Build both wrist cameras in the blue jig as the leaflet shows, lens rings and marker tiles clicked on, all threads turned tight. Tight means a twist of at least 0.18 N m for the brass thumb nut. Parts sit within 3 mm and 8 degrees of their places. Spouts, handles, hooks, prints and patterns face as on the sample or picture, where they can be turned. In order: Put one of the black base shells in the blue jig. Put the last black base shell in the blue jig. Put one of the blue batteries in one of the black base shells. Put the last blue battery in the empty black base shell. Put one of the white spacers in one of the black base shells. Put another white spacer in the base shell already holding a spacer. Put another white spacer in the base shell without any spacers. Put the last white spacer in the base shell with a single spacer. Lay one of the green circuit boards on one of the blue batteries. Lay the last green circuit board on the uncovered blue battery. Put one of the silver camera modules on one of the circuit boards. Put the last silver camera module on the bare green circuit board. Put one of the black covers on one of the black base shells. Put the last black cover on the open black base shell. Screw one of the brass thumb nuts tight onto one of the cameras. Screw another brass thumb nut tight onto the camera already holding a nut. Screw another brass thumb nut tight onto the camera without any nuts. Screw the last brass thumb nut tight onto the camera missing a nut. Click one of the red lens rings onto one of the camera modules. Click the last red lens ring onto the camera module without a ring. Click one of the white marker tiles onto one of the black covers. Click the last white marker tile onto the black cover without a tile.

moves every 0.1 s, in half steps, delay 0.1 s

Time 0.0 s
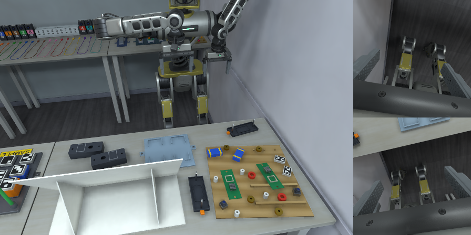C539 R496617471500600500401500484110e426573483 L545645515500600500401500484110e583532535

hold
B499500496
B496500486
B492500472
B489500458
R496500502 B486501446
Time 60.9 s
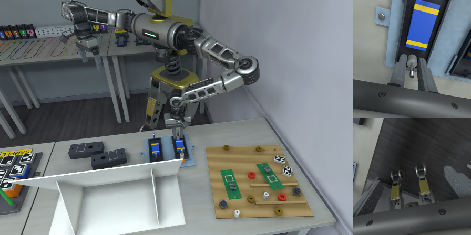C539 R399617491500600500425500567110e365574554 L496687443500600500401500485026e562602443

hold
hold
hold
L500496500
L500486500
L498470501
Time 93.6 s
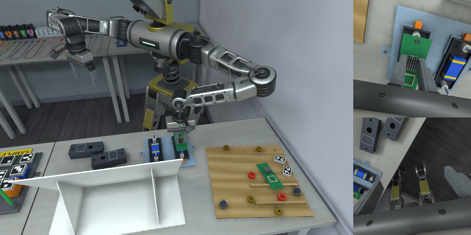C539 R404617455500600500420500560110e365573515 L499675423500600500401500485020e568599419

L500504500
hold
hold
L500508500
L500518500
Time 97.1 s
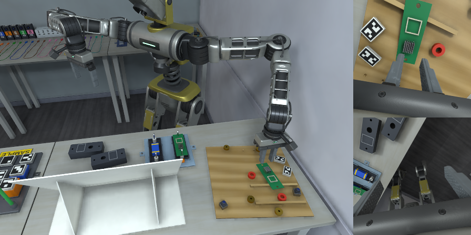C539 R404617455500600500420500560110e365574515 L583677397502600492402500481029e593590465

L504512498
hold
hold
hold
L501510497e501510497
L501520497498500501500
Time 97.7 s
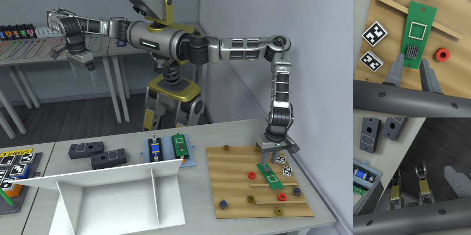C539 R404617455500600500420500560110e365574515 L584679396502600491402500481029e593590464

L500532496
L503538496498502501500
L500532496
L501520497
L499510498
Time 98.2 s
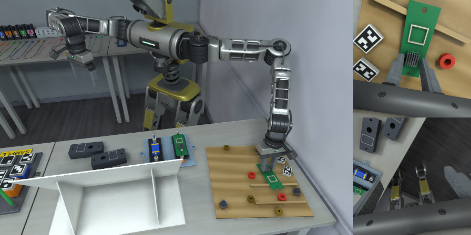C539 R404618455500600500420500560110e365573515 L585687395501600490402499482029e593593461

L500504500500500500480
hold
hold
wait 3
L500498500
L500490500
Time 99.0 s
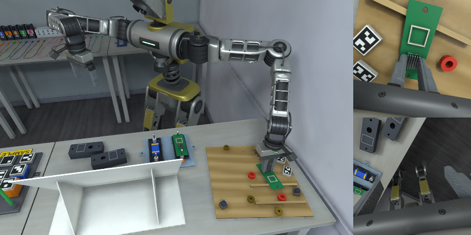C539 R404617455500600500420500560110e365573515 L585688395501600490402499481020e593593460

L498478501
L487460504502510499500
L471450505501522497500
L447454511501542497500e502488517
L421466517503562496500e500494504
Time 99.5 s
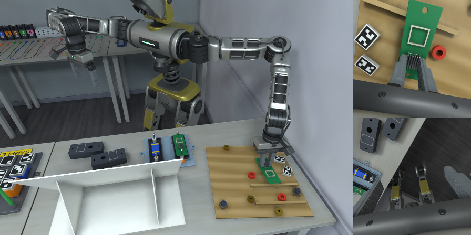C539 R404617455500600500420500560110e365573515 L580679396501600490400501493020e593591463

L403478520504578494500e498498492
L392484521503588492500
L389488524504590494500
L387486525504590494500
L387488525504590494500
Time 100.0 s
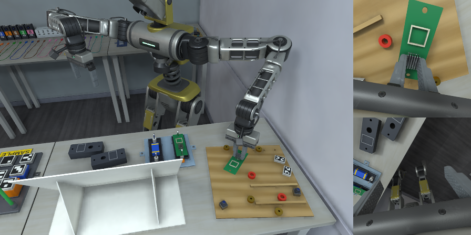C539 R404617455500600500420500560110e365573515 L553674402501600493424505564020e592589460

L386488523504590496500e481514436
L388488522504590496500e476522429
L388486522503590496500
L387486525503590496500
L387486525504590498500
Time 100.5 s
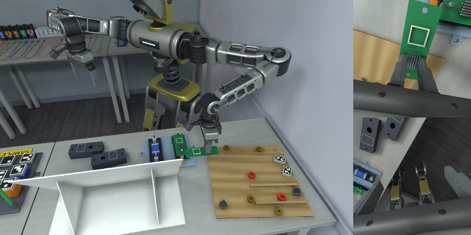C539 R404617455500600500420500560110e365573515 L522670408501600495499505600020e586593441

L389488524504590498500
L389488524504592498500
L388486522504592498500
L388486522504588498500
L396490521502582499500e394510435
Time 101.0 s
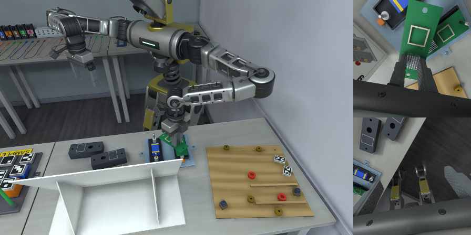C539 R404617455500600500420500560110e365573515 L492667414500600498575501566020e566599417

L407496520503576501500
L428512516503560501500
L450526512501542502500
L474530506501522502500
L490524503
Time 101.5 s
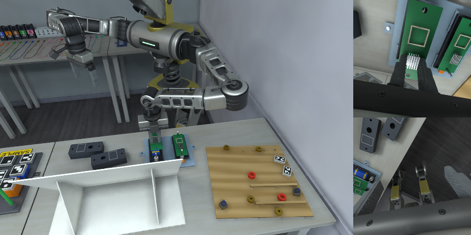C539 R404617455500600500420500560110e365573515 L472669419500600500599500516020e543603405

L498514501
hold
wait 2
L501502502500502500500
L501506502
L501508502500502500500
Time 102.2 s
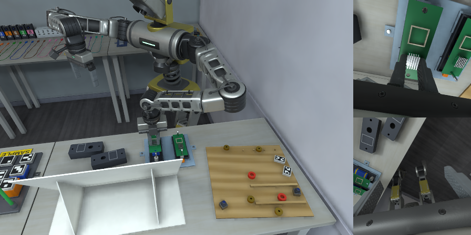C539 R404617455500600500420500560110e365573515 L472672419500600500599500515020e542605405

L500510500
L500510500
L500508500
L500508500
L500508500
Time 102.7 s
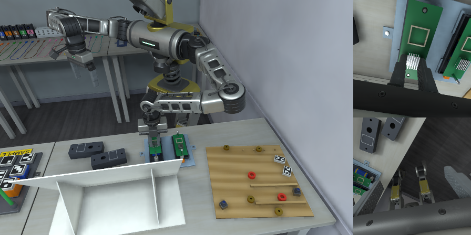C539 R404617455500600500420500560110e365573515 L472675419500600500599500514020e541606405

hold
hold
hold
L500508500
L500516500
L500526500
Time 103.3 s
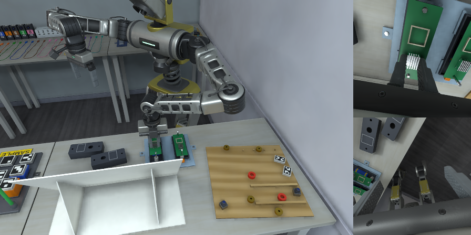C539 R404617455500600500420500560110e365573515 L472676419500600500599500514020e541606405

L500528500
L500524500
L500516500
hold
L500502500500500500510
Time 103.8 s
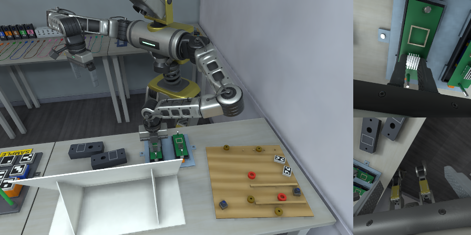C539 R404617455500600500420500560110e365573515 L472683419500600500599500514020e540609405

L500502500500500500509
hold
L500500500
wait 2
L500498500
L500486500
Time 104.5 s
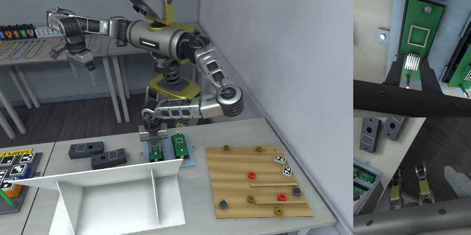C539 R404617455500600500420500560110e365573515 L472683419500600500599500514029e540609405

L502472499
L512460496500494500500
L524456490500484500504
L551464481500468500500
L575478471500454500500
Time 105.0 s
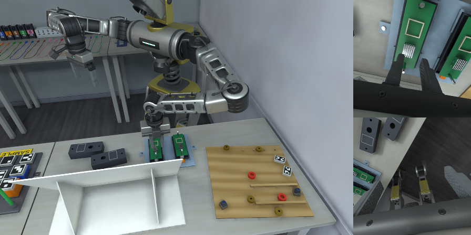C539 R404617455500600500420500560110e365573515 L476674418499600500598501522029e544606406

L598490464500440500500
L612498460500432500500
L617502457502428499500
L618502454502426499500
L618502454499426498500
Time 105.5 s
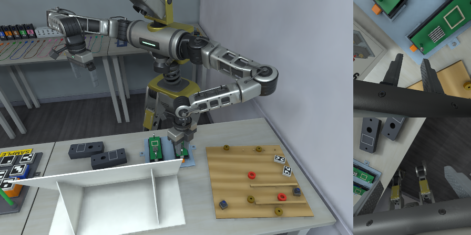C539 R404617455500600500420500560110e365573515 L504672407499600501568500573033e570599420

L619502456499428498500
L619502456500428500500e550480569
L619500456500428500500e538488564
L619500456500428500500e530492555
L619502456500428500500
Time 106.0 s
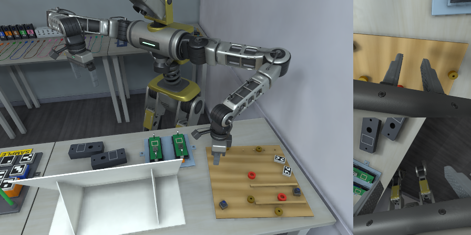C539 R404617455500600500420500560110e365573515 L536672395500600500506500600033e585593440

L619502456499428498500
L619502456499428498500
L618500454500428500500
L619502456500428500500
L617502457500426500500
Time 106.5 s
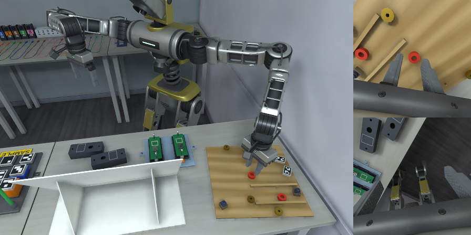C539 R404617455500600500420500560110e365573515 L568673383499600500441500581033e589591447

L616502455499428498500e492512479
L611502458501432497500e486518467
L602504462500438500500
L582510468500450500500
L562514476499462498500
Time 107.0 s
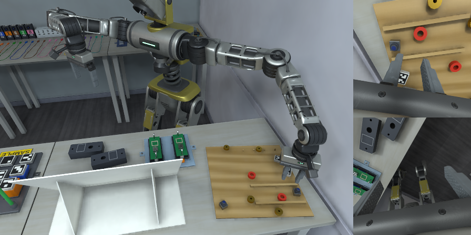C539 R404617455500600500420500560110e365573515 L598674373499600500405499530033e586594441

L536518487499478498500
L517518494499490498500
L505512497
hold
hold
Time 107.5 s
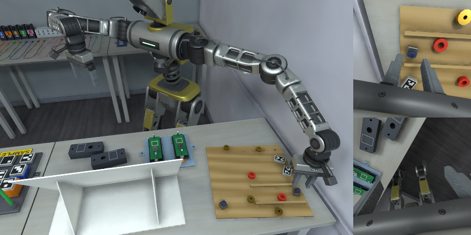C539 R404617455500600500420500560110e365573515 L605677370500600500401500516033e581596433

hold
L499512498500498500500
L499524498500496500500
L500538500
L500546500500498500500
L500540500
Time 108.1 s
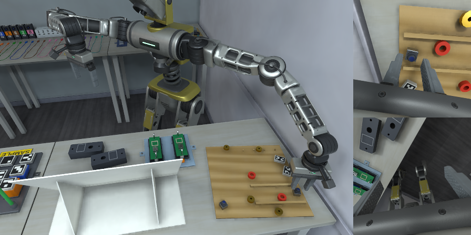C539 R404617455500600500420500560110e365573515 L605682370500600500401500514033e579597431

L502526499
hold
L500502500500500500477
hold
L500500500
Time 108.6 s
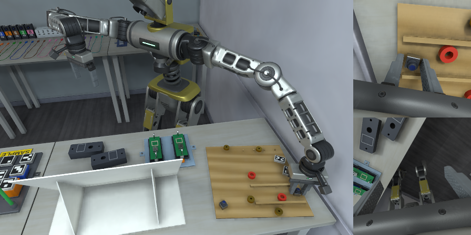C539 R404617455500600500420500560110e365573515 L605688370500600500401500514022e576599427

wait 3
L500498500
L500490500
L496480502
L482464509500498500500
L463452516
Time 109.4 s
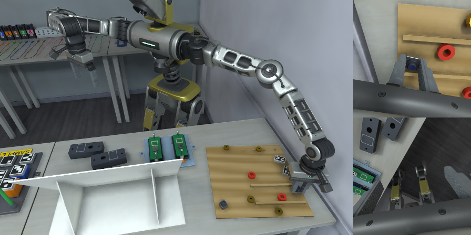C539 R404617455500600500420500560110e365573515 L604685370500600500401500514022e578598429

L438458529500496500500
L414470538500494500500
L395480546500494500500e529482557
L386486550501494502500e521490546
L381490553501494502500e512492528
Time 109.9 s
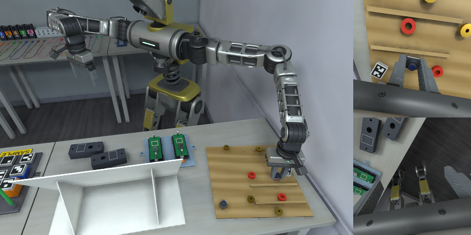C539 R404617455500600500420500560110e365573515 L583676379501600499400501509022e587592444

L381492553503494501500e506492517
L381492553503492501500
L382492555501492502500
L382492555501492502500
L383492552501494502500
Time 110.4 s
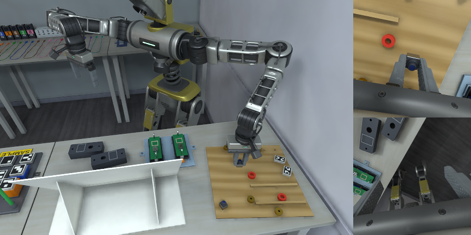C539 R404617455500600500420500560110e365573515 L551674394501600499400501502022e589590449

L383492552501494502500
L383490552501492502500
L384492554503492501500
L385492551503492501500
L385490551500492500500
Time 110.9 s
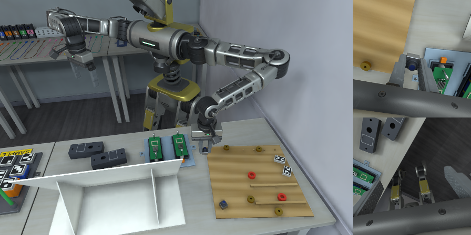C539 R404617455500600500420500560110e365573515 L520671408500600500400500496022e584593437

L383490552500492500500
L383490552501492502500e411528412
L385490551501492502500
L386494550500492500500
L389504551500492500500
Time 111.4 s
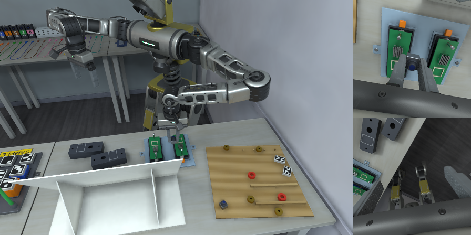C539 R404617455500600500420500560110e365573515 L488669421500600500401500489022e562601414

L409520541
L435536530501496502500
L464540518e455520491
L487532506
L497516499
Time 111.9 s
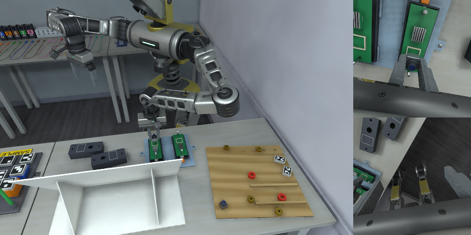C539 R404617455500600500420500560110e365573515 L470676430500600500401500485022e537609404

hold
L500500500
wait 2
L500506500
L500512500
L500512500
L500510500
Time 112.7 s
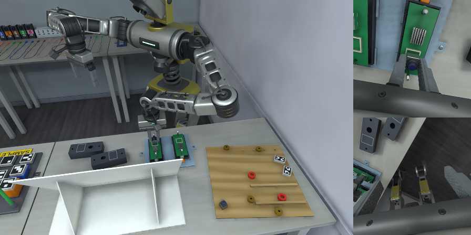C539 R404617455500600500420500560110e365573515 L470678430500600500401500485022e536610404

L500510500
L500508500
L500508500
L500508500
L500510500
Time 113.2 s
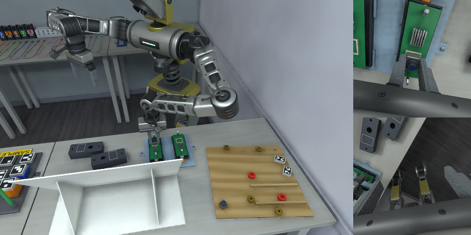C539 R404617455500600500420500560110e365573515 L470681430500600500401500485022e536611404

L500516500
L500520500
L500526500
L500534500
L500540500
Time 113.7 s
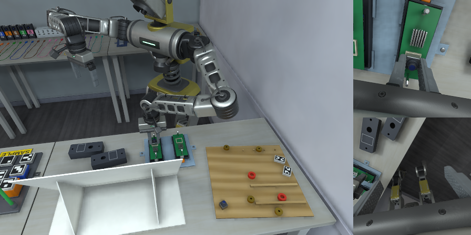C539 R405617456500600500420500560110e365573515 L470682430500600500401500485022e536612405

L503542501
hold
L500528500
L500518500
L500510500
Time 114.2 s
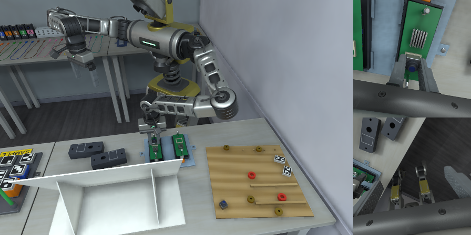C539 R404618456500600500420500560110e365573515 L470682430500600499401500486022e536612405

L500506500
L500504500
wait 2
L500500500
L500498500
L500494500
L500492500
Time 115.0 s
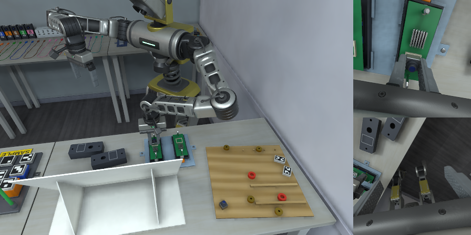C539 R404617455500600500420500560110e365573515 L470682430500600500401500485022e536612405

hold
hold
hold
L500504500
L500508500
L500508500
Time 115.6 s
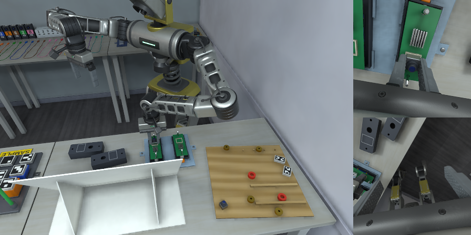C539 R404617455500600500420500560110e365573515 L470682430500600500401500485022e536612405

L500504500500500500510
L500502500500500500509
hold
hold
hold
hold
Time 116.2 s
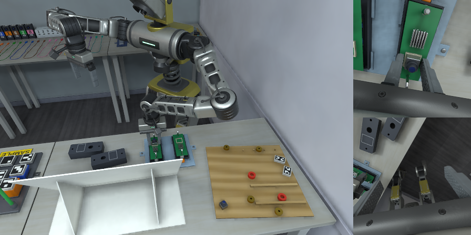C539 R404617455500600500420500560110e365573515 L470683430500600500401500485031e536612405

L500498500
L500486500
L500470500
L500446500500502500500e502472495
L500426500500506500500e501460493
L500422500500518500500
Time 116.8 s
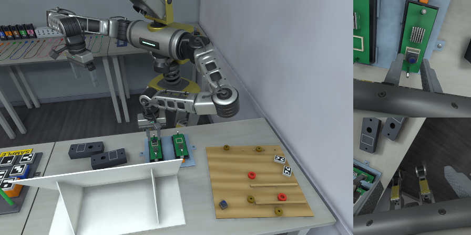C539 R404617455500600500420500560110e365573515 L470674430500600500401500487031e537609404

L500434500500530500500
L500460500500530500500
L500484500500524500500
hold
L500502500500504500500
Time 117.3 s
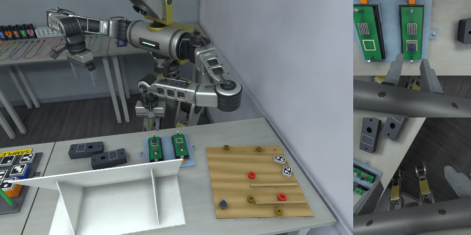C539 R404617455500600500420500560110e365573515 L470662430500600500400500509031e537602403

hold
hold
L500500500 B500500501
B497500511
B493500528
L503500501 B489500545
